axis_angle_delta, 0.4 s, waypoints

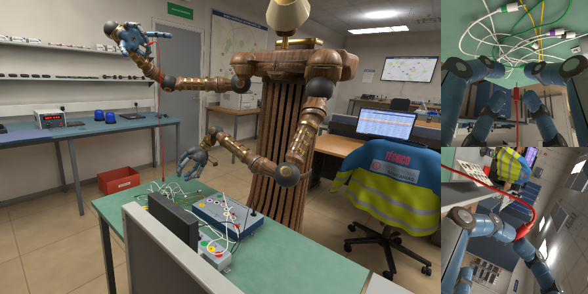R 666 -297 767, -12 96 -25, 40 28 88, 4, tips 0 -12 163, 115 0 177, -1 12 163, -116 0 177. L 537 -225 144, 48 -33 -81, -7 91 -41, 42, tips 0 31 179, 31 0 179, 0 -31 179, -30 0 179. Base. Camera 1219 665 661, -70 -65 -30, -69 72 5

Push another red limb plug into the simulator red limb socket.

right position: 0.0 0.0 0.0; gripper: 0.0; thumb: 0.0 1.4 -1.2; index: 0.0 0.0 0.0; middle: 0.1 -2.3 -2.1; ring: 0.0 0.0 0.0
left position: 5.5 -4.1 -1.0; rotation: 0.01 -0.05 1.00 9.7; gripper: 4.2; thumb: 0.0 0.0 0.0; index: 0.0 0.0 0.0; middle: 0.0 0.0 0.0; ring: 0.0 0.0 0.0
base: 0.0 0.0 0.0
